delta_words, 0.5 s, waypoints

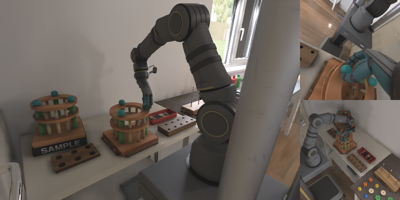R -10 271 678, -7 98 20, 33 21 -92, 30, tips 12 18 104, 20 60 105, 6 61 105. Base. Camera 442, 1 34 94, 100 -3 0

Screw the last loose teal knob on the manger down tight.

R down 1 tipaway 0 close 9t500505500i500496500m500495500 B500500500
